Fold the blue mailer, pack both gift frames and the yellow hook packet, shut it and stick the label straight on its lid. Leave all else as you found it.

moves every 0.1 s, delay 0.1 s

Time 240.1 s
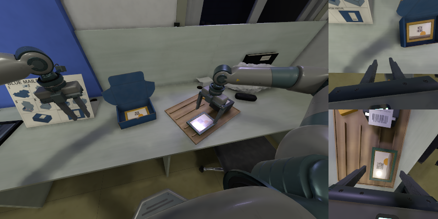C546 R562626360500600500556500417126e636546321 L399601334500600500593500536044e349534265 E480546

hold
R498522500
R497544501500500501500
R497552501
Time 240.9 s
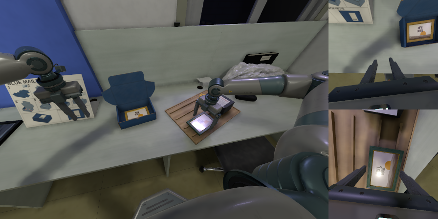C546 R561644360500600499556500417126e634551323 L399601334500600500593500536044e349534265 E480546

hold
hold
hold
hold
hold
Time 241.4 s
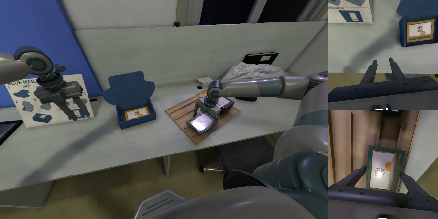C546 R561647360500600500556500417126e634552324 L399601334500600500593500536044e349534265 E480546

hold
L499500499
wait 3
R500498499500500500488
hold
hold
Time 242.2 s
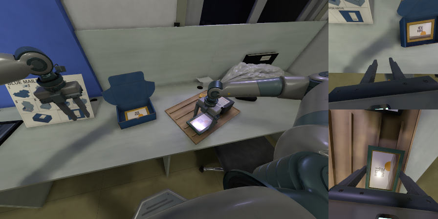C546 R561647360500600500556500417119e634552324 L399601334500600500593500536044e349534265 E480546

hold
R499497499
R499488499
R499476499e501490499 Le501501502
R494458500
R488446501500501500500
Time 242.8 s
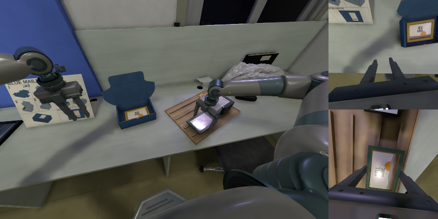C546 R561643360500600500556500417119e634551323 L399601334500600500593500536044e349534265 E480546

R473448504500503500500
R459460506500505500500
R444475510500506499500e455482542
R433487512500507500500e442483548
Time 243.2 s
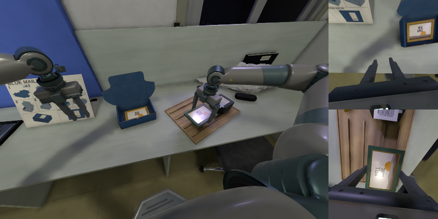C546 R553627362499600500554501416119e630545328 L399601334500600500593500536044e349534265 E480546

R425494513500507500500
R422498512500508501500
R420499512501508501500
R420500513501508501500
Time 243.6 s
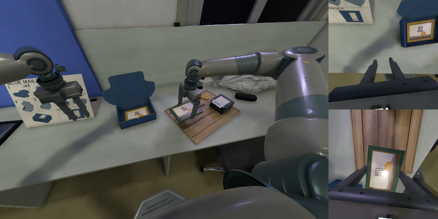C546 R528624366500600500546499411119e609540344 L399601334500600500593500536044e349534265 E480546

R420500513501507501500e421499531
R420501512501505501500e421498525
R421501511501503501500
R421502511501502501500
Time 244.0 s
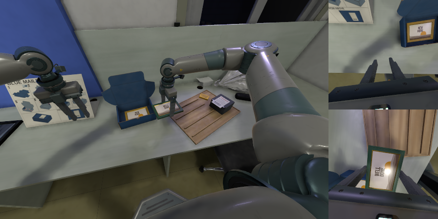C546 R500624371500600500538500407119e581539356 L399601334500600500593500536044e349534264 E480546

R421503511
R420503510
R420503510
R425503509
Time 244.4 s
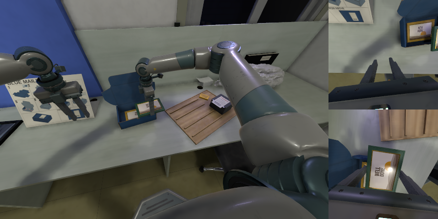C546 R471625375500600500536500407119e553541360 L399601334500600500593500536044e349534264 E480546

R449501507
R476500503
hold
hold
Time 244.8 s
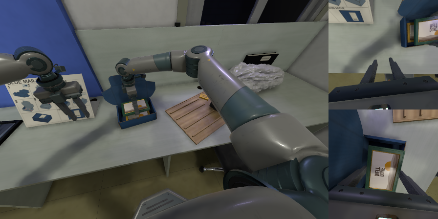C546 R451627377500600500536500407119e533544358 L399601334500600500593500536044e350534264 E480546

hold
R501499500
hold
R501499500
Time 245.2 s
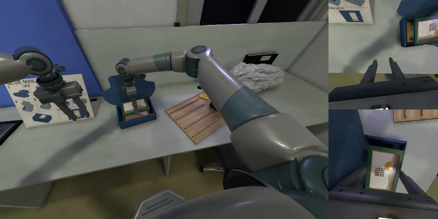C546 R451626378499600501536501407119e533544358 L399601334500600500593500536044e349534264 E480546

R502499501
hold
hold
hold
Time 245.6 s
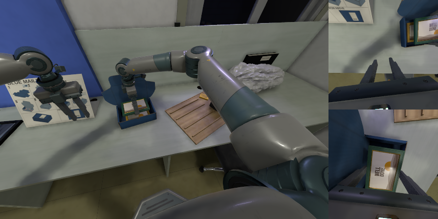C546 R451627378500600501536501407119e533544358 L399601334500600500593500536044e350534264 E480546

R500512502
R500526504499500499500
R500537504
R500539502e490523498
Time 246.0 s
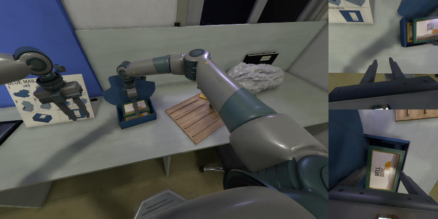C546 R450632379500600500536499407119e532547358 L399601334500600500593500536044e349534264 E480546

R500533500
R501526500
R501517499
R501512499
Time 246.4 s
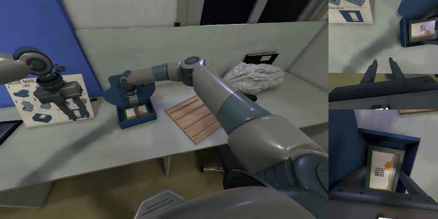C546 R450644380501600499536499407119e530554357 L399601334500600500593500536044e350534264 E480546

hold
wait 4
R502499499 L502499500
L503498500
hold
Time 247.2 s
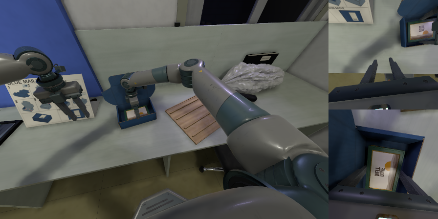C546 R450647380500600500536500407119e529556357 L399601334500600500593500536044e350534264 E480546

hold
hold
R502499499500500500510
R502499499500500500504
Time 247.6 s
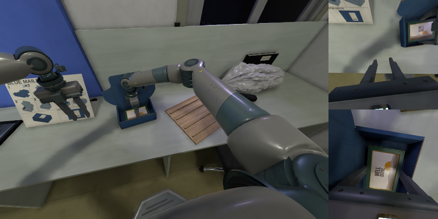C546 R450647380500600500536500407119e530556357 L400601334500600500593500536044e350533265 E480546

R502496499
R501480499
R501462499
R500448499
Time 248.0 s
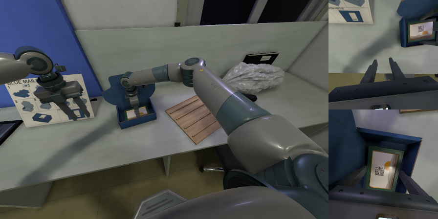C546 R450643379500600500536500407123e530555357 L400601334500600500593500536044e350533265 E480546

R506447500
R528460505500497500500
R554475511500493500500
R574486515500491500500
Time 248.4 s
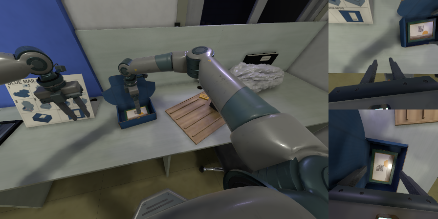C546 R456627381500600500538500407123e535545358 L400601334501600500593499536044e350533265 E480546

R580489516500490500500e569492503
R580490516499490500500e569492498
R578491518499490499497
R577494522499490499500
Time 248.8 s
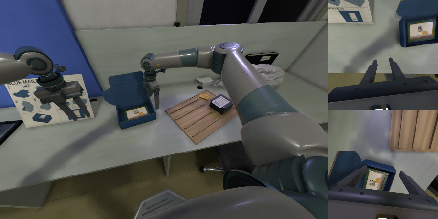C546 R483623387499600500549500413122e559541359 L400601334500600500593500536044e349533265 E480546

R576498525500490499497
R576500529500490500500
R575502531500490500496
R575502532500490499500e539505488
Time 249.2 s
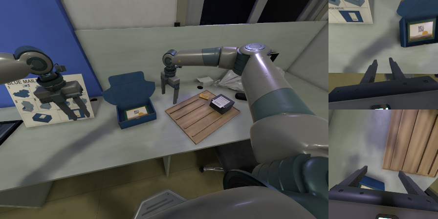C546 R510622396500600500560500420113e582541356 L400601334500600500593500536044e349533265 E480546

R574503532500490499497e534505488
R573502533500490499500e531504487
R574503533500490499497e527508488
R574503532501489499500e522506490
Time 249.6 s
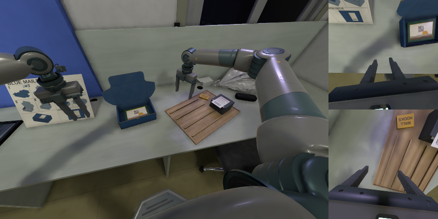C546 R536624408500600499569500428107e596544351 L399601334500600500593500536044e349534265 E480546

R574503532501489500497
R573502533501489500500
R573501533501490500496 L500499499
R572502532501490499500
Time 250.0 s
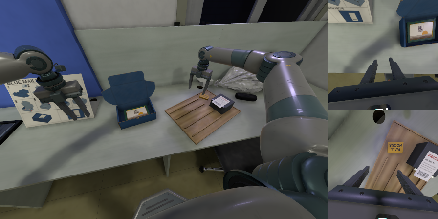C546 R559625419499600499577500437104e604545347 L399600334500600500593500536044e349533265 E480546

R569502530501491499500
R548502520501493499500
hold
R505499502
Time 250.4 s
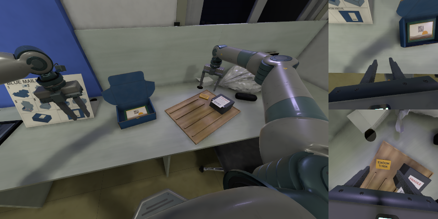C546 R584626430499600500584501446100e604549347 L399601334500600500593500536044e349533265 E480546

hold
R499498499500500499500
hold
hold
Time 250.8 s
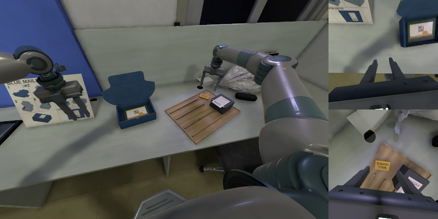C546 R585626431500600500584500447100e604549347 L400601334500600500593500536044e349533265 E480546

hold
hold
R498498498 L499499498
R497498498 L498499498
hold
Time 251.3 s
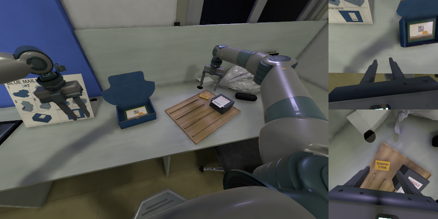C546 R584626430500600500584500447100e603549347 L399601334500600500593500536044e349533265 E480546

hold
R499498499
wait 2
R499512499
R498526499500499500500
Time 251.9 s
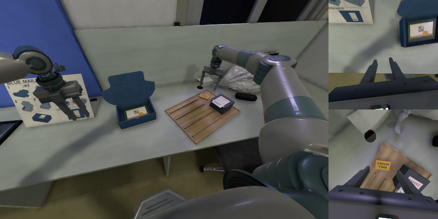C546 R584626431500600500584500447100e603549348 L399601334500600500593500536044e349533264 E480546

R498537499
R498538499501498500500
R499536499
R500532498501499500485
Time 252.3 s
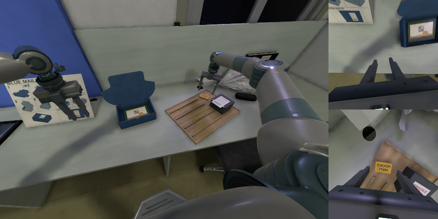C546 R583637431500600500585500448100e601554348 L399601334500600500593500536044e349533264 E480546

R500524498e490512505
R499516498
R499507499
hold
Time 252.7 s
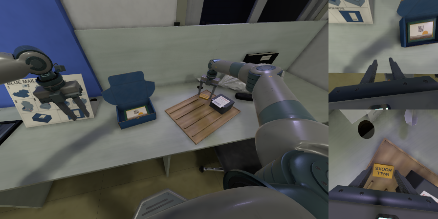C546 R583647431500600500586500448085e600559349 L399601334500600500593500536044e349533264 E480546

R500499499
hold
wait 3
R500498499500500500497
R500498499500500500496
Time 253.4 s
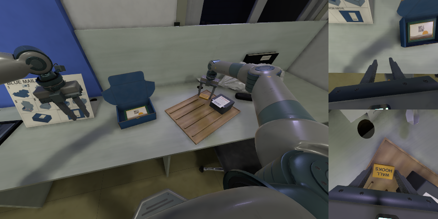C546 R583648431500600500586500448085e600559349 L399601334500600500593500536044e349533264 E480546

R499498498500500500497
hold
R500498498500500500497
hold
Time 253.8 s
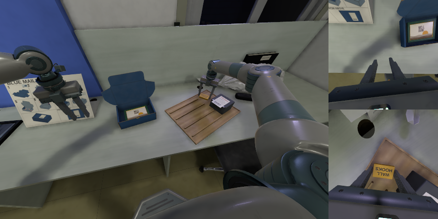C546 R583648431500600500586500448077e600559349 L399601334500600500593500536044e349533264 E480546

R500499499500500500497
R499499499
R499499499500500500497
hold
R500493498
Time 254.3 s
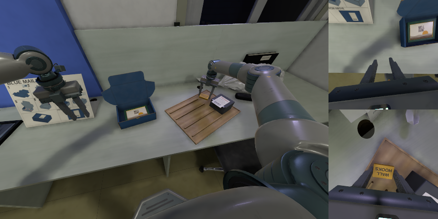C546 R583648431500600500586500448074e599559349 L399601334500600500593500536044e349533264 E480546

R500483498
R498466498500501500500
R493448496500502500500
R483442491500503500500
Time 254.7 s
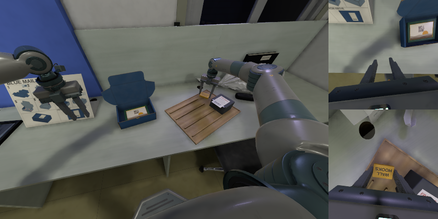C546 R583643431500600500585500448074e601557349 L399601334500600500593500536044e349533264 E480546

R471447485500506500500
R457462478500509500500
R444477473500511500500 L499500499
R435489468500513500500e493490504
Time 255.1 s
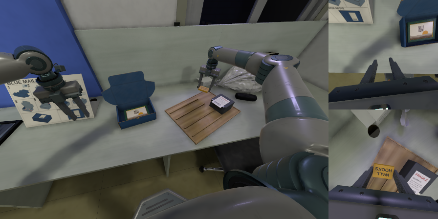C546 R574625427500600501582500443074e605547347 L399601334500600500593500536044e349533265 E480546

R428495465499515500500e485490507
R425498463499516501500
R424500463499516501500
R424500463500515501500
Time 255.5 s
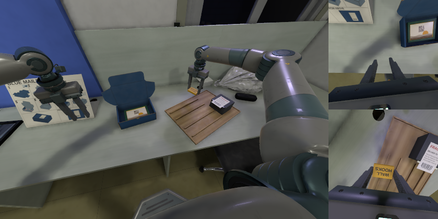C546 R550623415501600500571500429074e602544348 L399601334500600500593500536044e349534264 E480546

R424499464500515501500
R424499463500516501500
R424499463499516500500e454496516
R424500464499515500500e448495516
